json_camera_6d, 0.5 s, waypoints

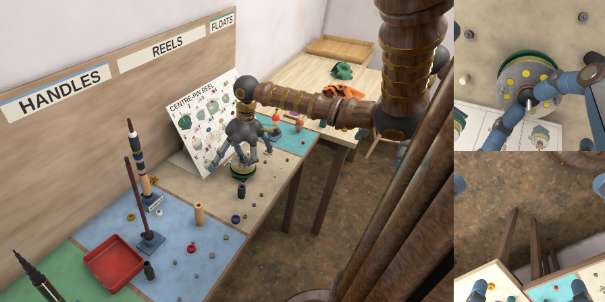R 559 -31 955, 0 78 63, -95 -20 24, 195, tips 0 -110 179, 109 0 179, 0 109 179, -109 0 179. L 61 29 1045, 0 78 63, 45 56 -69, 22, tips 0 20 163, 115 0 177, 0 -22 163, -129 0 171. Base. Camera 764, 0 -78 -63
{"right": {"position": [0.559, -0.031, 0.955], "rotation": [-0.311, 0.598, -0.738, -0.950, -0.195, 0.243], "gripper": 0.195, "thumb": [0.000, -0.110, 0.179], "index": [0.109, 0.000, 0.179], "middle": [0.000, 0.109, 0.179], "ring": [-0.109, 0.000, 0.179]}, "left": {"position": [0.061, 0.029, 1.045], "rotation": [0.894, -0.286, 0.345, 0.448, 0.562, -0.695], "gripper": 0.022, "thumb": [0.000, 0.020, 0.163], "index": [0.115, 0.000, 0.177], "middle": [0.000, -0.022, 0.163], "ring": [-0.129, 0.000, 0.171]}, "base": [0.000, 0.000, 0.000]}

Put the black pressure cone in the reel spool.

{"right": {"position": [0.559, -0.031, 0.955], "rotation": [-0.311, 0.598, -0.738, -0.950, -0.196, 0.242], "gripper": 0.195, "thumb": [0.000, -0.110, 0.179], "index": [0.109, 0.000, 0.179], "middle": [0.000, 0.109, 0.179], "ring": [-0.109, 0.000, 0.179]}, "left": {"position": [0.061, 0.029, 1.045], "rotation": [0.894, -0.286, 0.345, 0.448, 0.562, -0.695], "gripper": 0.032, "thumb": [0.000, 0.027, 0.163], "index": [0.128, 0.000, 0.170], "middle": [0.000, -0.028, 0.163], "ring": [-0.136, 0.000, 0.166]}, "base": [0.000, 0.000, 0.000]}
